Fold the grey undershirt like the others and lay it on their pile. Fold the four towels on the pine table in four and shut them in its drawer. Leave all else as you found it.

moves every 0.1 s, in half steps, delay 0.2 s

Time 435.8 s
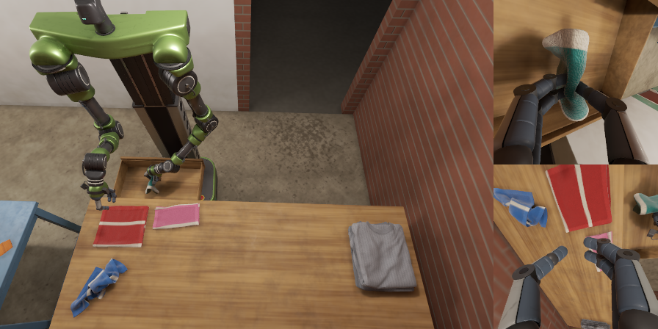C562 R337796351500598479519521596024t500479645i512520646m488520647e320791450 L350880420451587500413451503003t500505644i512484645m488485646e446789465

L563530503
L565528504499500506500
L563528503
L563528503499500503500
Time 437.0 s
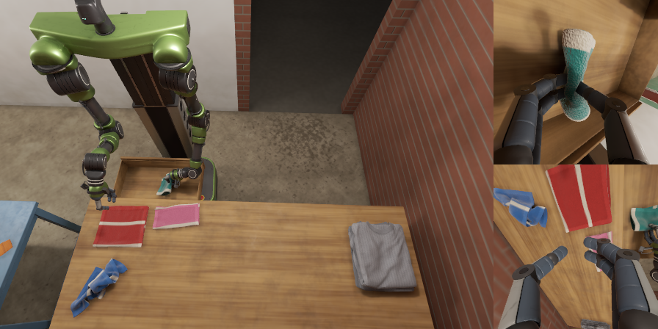C562 R337796351500598479519521596024t500479645i512520646m488520647e320791450 L376894421443582498418443503003t500505644i512484644m488485646e435789471

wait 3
L500498500501500502500
L504502502
L513510501
L523520501502500499500
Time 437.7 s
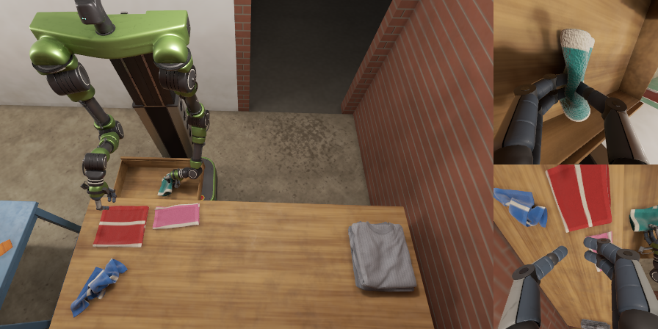C562 R337796351500598479519521596024t500479645i512520646m488520647e320791450 L376894421443582498418443503003t500505644i512484644m488485646e435789471

L532528500501500497500
L534534501
L538536503501500497500
L536536503501500497500
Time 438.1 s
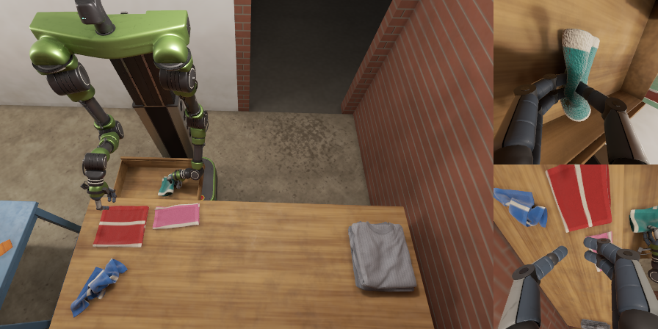C562 R337796351500598479519521596024t500479645i512520646m488520647e320791450 L379897421443582499418443502003t500505644i512484644m488485646e433790468

L533534502501500494500
L526528502
hold
hold
